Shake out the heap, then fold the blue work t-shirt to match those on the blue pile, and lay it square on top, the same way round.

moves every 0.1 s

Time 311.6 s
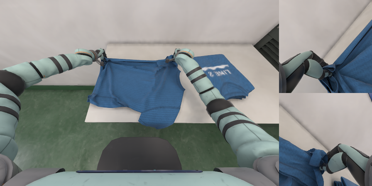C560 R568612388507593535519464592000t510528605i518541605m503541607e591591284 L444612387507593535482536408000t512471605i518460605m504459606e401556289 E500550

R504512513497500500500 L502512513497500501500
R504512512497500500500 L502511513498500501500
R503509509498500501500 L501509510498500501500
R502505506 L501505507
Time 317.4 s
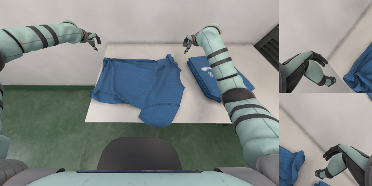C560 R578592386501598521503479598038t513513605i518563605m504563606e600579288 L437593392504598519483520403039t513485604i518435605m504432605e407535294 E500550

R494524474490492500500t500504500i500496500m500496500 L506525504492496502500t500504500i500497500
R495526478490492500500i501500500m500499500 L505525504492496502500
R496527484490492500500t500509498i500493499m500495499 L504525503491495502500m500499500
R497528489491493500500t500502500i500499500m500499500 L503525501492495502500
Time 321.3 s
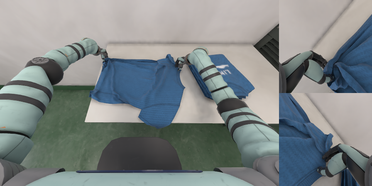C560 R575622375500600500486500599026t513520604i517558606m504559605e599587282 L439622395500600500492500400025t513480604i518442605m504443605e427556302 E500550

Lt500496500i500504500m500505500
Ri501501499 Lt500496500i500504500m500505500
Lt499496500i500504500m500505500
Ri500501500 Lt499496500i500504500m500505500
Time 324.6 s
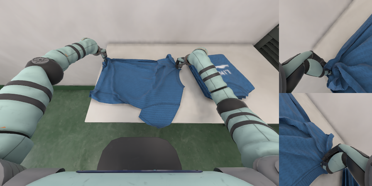C560 R575623375500600500486500599000t513537601i517548603m504547603e599588282 L439622395500600500492500400000t513466605i518457606m503461606e427556302 E500550

Rt505529481
R500500499t505530480i499478489m501490496
Ri498477488m501490496
Rt505531478i498476487m501490495
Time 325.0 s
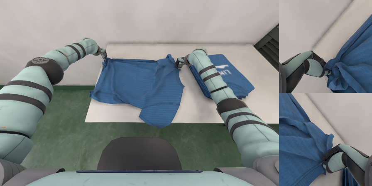C560 R575623375500600500486500599000t514537601i518548604m503544603e599588282 L439622395500600500492500400000t513466605i518457606m503461606e427556302 E500550

Rt505532478
Rm501490495
hold
Ri498475486
Rm500489494
Rt505533477
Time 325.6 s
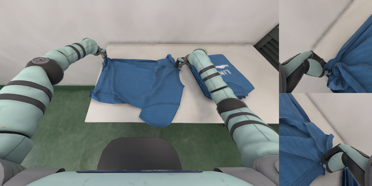C560 R575623375500600500486500599000t515537602i518547604m505544603e599588282 L439622395500600500492500400000t513466605i518457606m503461606e427556302 E500550

hold
hold
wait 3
R500491498501500500500 L500489496501499500500
R501480497502500500500 L500478495503499500500e484478499
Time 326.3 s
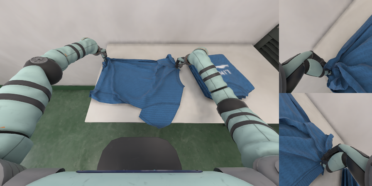C560 R575622375500600500486500599000t515537602i519547604m507544604e600587281 L439620395500600500493500400000t513466605i518457606m503461606e425554302 E500550

R501466496504500501500 L500467492504500500500
R501457495505499501500 L499459489504501500500
R502454494505499501500 L499456487505501500500
R502455493504500501500 L500456487505500500500
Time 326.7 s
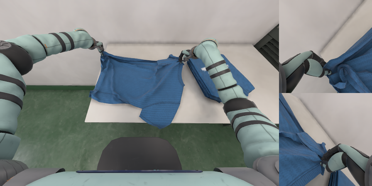C560 R576605374499600507485493599000t515537602i519547604m507544604e604584281 L439604392500600508492508401000t513466605i518457606m503462606e414539298 E500550

R502457492504501500500 L500457486504500499500
R502457491504501500500 L499458483503501499500
R502458488504501501500 L499458481503502499500e483474484
R502459486504501501500 L499458479503502499500
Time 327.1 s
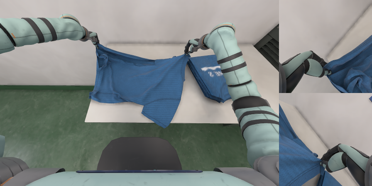C560 R576586370498599514487486598000t515537602i519547604m507544604e609579281 L439586385501599514491514401000t513466605i518457606m503462606e405526291 E500550

R502459485503501500500 L499457477504501500500
R502459484503501500500 L499458475504501500500
R501459483504501501500 L498459475503502499500
R501460483504501501500 L498459475503502499500
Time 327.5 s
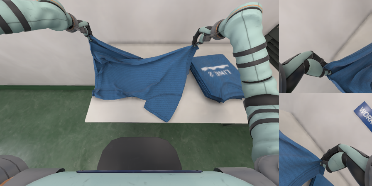C560 R577569363498598520489480597000t515537602i519547604m507544604e614572281 L438569375502598520489520403000t513466605i518457606m503462606e396517281 E500550

R502460484504501501500e506484502 L499458476503501500500
R502459484504501501500e505483503 L499458477504501500500
R501459485503501500500e505480503 L499458478504501499500
R501458486504501500500e505477504 L499457479504501499500
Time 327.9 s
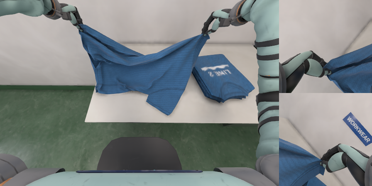C560 R578551357497597526490474596000t515537602i519547604m507544604e617564281 L438551366503596526488526404000t513466605i518457606m503462606e391511271 E500550

R501458486505501501500e504478503 L499456480504501500500
R501459486504500501500 L499457480504500500500
R502458487504500500500 L500457480504500499500
R502458487505500500500 L500458480504500499500
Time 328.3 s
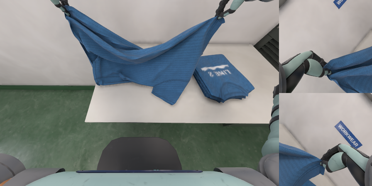C560 R578536353497595531491469595000t515537602i519547604m507544604e620553282 L438535359504595532488532406000t513466605i518457606m503462606e388507262 E500550

R501457487505500501500e500478503 L499458480505500499500
R501458487505500501500 L499458480505500500500
R501458487505500500500 L499458481504500500500e500491488
R501458487505500500500 L499457481504500499500e501490489
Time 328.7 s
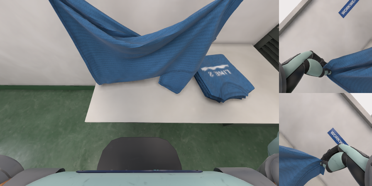C560 R579515347496592539491461592000t515538602i519547604m507544604e620541282 L437514350504592539488540409000t513466605i518457606m503462606e386504256 E500550

R501458487505500501500 L499457481505500499500
R501457487505500501500 L499457481505500500500
R501457488505500501500e493476503 L500458481505500500500
R501459488505500500500e491479505 L500460482504500499500
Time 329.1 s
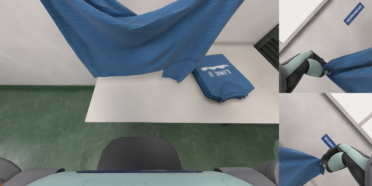C560 R579496342495589545492454589000t515538602i519547604m507544604e619529282 L437496342505588546489547412000t513466605i518457606m503462605e386501252 E500550

R500467490505500500500 L499467486503500499500
R500476493 L500476490503500500500
R500486496502500500500 L500486495
hold
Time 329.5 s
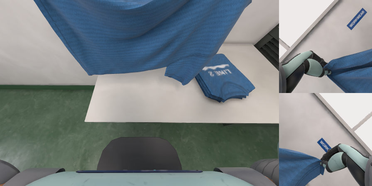C560 R580485339495587549492450586000t515538602i519547604m507544604e617522282 L437485338506587549489550414000t513466605i518457606m503462605e388498251 E500550

L500498498
hold
hold
hold
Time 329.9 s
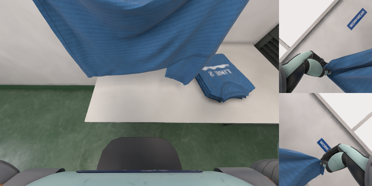C560 R579485339495587550492450586000t515538602i519547604m507544604e617523282 L437485338506587550489550414000t513466605i518457606m503462605e388498251 E500550

L500499499
hold
L500499499
hold
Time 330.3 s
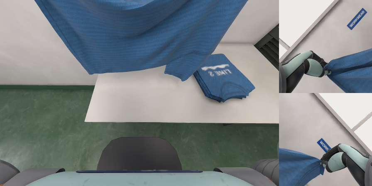C560 R579485339495587550492450586000t515538602i519547604m507544604e617523282 L437485338506587550489550414000t513466605i518457606m503462605e388498251 E500550

hold
hold
hold
hold
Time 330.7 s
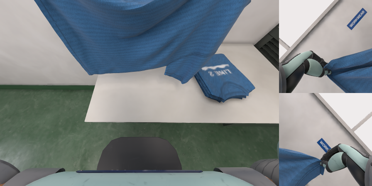C560 R579485339495587550492450586000t515538602i519547604m507544604e617523282 L437485338506587550489550414000t513466605i518457606m503462605e388498251 E500550

hold
hold
E500494
E500474
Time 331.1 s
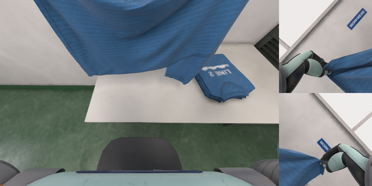C560 R579485339495587550492450586000t515538602i519547604m507544604e617523282 L437485338506587550489550414000t513466605i518457606m503462605e388498251 E500550

E500444
E500417
E500407
E500418
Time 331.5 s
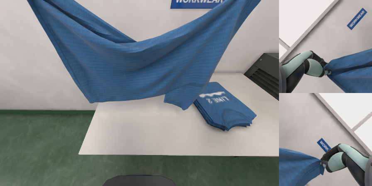C543 R579492335495587550492450586000t515538602i519547604m507544604e617529278 L437491333506587550489550414000t513466605i518457606m503462605e388504246 E500533

E500447
hold
hold
hold
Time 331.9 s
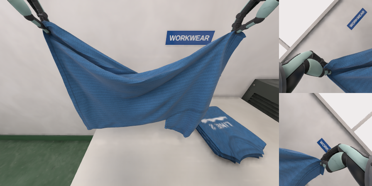C532 R579496333495587550492450586000t515538602i519547604m507544604e617533276 L437495331506587550489550414000t513466605i518457606m503462605e388509244 E500522

hold
hold
hold
hold
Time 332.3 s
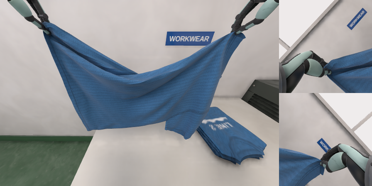C532 R579496333495587550492450586000t515538602i519547604m507544604e617533276 L437495331506587550489550414000t513466605i518457606m503462605e388509244 E500522

hold
hold
hold
hold
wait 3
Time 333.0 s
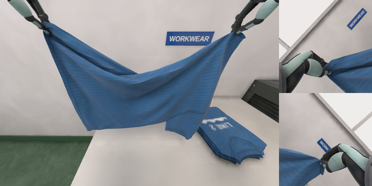C532 R579496333495587550492450586000t515538602i519547604m507544604e617533276 L437495331506587550489550414000t513466605i518457606m503462605e388509244 E500522

hold
hold
hold
hold
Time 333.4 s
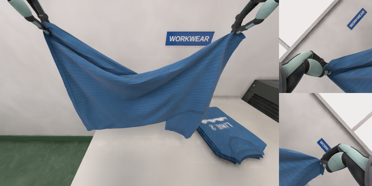C532 R579496333495587550492450586000t515538602i519547604m507544604e617533276 L437495331506587550489550414000t513466605i518457606m503462605e388509244 E500522

hold
hold
hold
hold
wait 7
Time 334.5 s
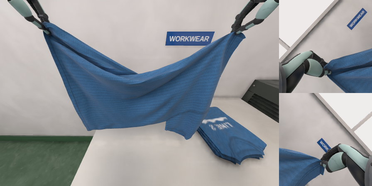C532 R579496333495587550492450586000t515538602i519547604m507544604e617533276 L437495331506587550489550414000t513466605i518457606m503462605e388509244 E500522

R503499498500501500500 L498493498501500500500
R506500498500502500500 L496486498502501500500
R509501498500502500500 L494479498503501499500
R511502499500503500500 L492474499504500499500
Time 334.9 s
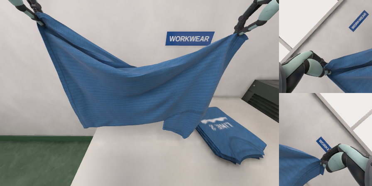C532 R583497333497587550494450587000t515538602i519547604m507544604e618534275 L435489331507585552489553416000t513466605i518457606m503462605e388508244 E500522

R512503499500504500500 L491473499504500499500e504492501
R512503498500504500500 L492474499504500499500e505492500
R509502498500503500500 L493478498504500500500
R506501499500502500500 L495484498503500500500
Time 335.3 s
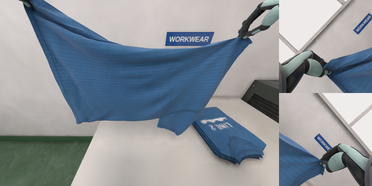C532 R587499333499587550499450587000t515538602i519547604m507544604e620536273 L432479332508582556489557419000t513466605i518457606m503462605e390506245 E500522

R503499499 L497490499
hold
R500498498
hold
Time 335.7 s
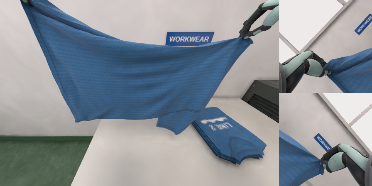C532 R588499333499587550499450587000t515538602i519547604m507544604e621536272 L431478332508582557489558419000t513466605i518457606m503462605e390505245 E500522

hold
hold
hold
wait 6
R500474508 L500474508
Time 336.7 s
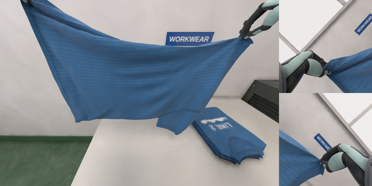C532 R588499333499587550499450587000t515538602i519547604m507544604e621536272 L431478332508582557489558419000t513466605i518457606m503462605e390505245 E500522

R500460513e473475519 L500460514
R500506497 L500506498
R500555479 L500555479
R499545479e526536480 L500546478
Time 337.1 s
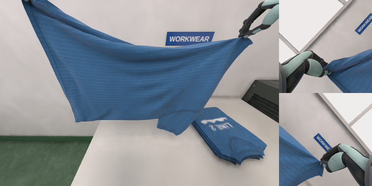C532 R588502332499587550499450587000t515538602i519547604m507544604e622538270 L431481331508582557489558419000t513466605i518457606m503462605e389507243 E500522

R499508491 L500509490
R501464511 L499464511
R501437525e462456529 L500437525e541463529
R500472511e482482514 L501472512
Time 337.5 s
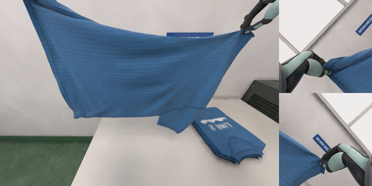C532 R588492337499587549499451587000t515538602i519547604m507544604e616530276 L431471335508582556489557419000t513466605i518457606m503462605e396501250 E500522

R499523489 L501522489
R500527483 L500527482
R499508489 L500508488
hold
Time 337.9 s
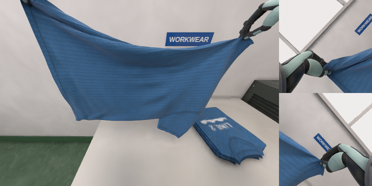C532 R588499333499587550499450587000t515538602i519547604m507544604e621536273 L431478332508581558489558419000t513466605i518457606m503462605e390505245 E500522

hold
hold
hold
hold
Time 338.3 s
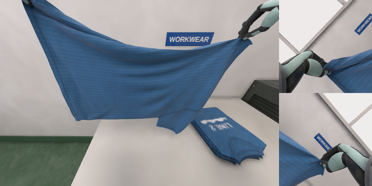C532 R587500333499587549499451587000t515538602i519547604m507544604e621536272 L431478332508582557489557419000t513466605i518457606m503462605e390505245 E500522

hold
hold
hold
hold
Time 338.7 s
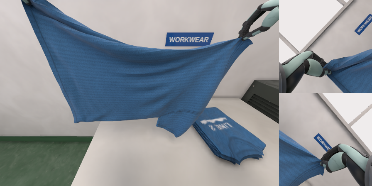C532 R588499333499587550499450587000t515538602i519547604m507544604e621536272 L431478332508582557489558419000t513466605i518457606m503462605e390505245 E500522

hold
hold
hold
hold
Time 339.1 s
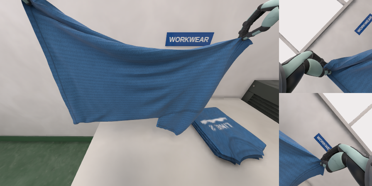C532 R587500333499587550499450587000t515538602i519547604m507544604e621536272 L431478332508582557489558419000t513466605i518457606m503462605e390505245 E500522

hold
hold
hold
hold
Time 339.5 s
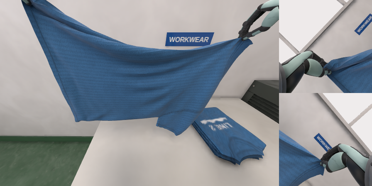C532 R588500333499587550499450587000t515538602i519547604m507544604e621536272 L431478332508582557489558419000t513466605i518457606m503462605e390505245 E500522

hold
hold
hold
hold
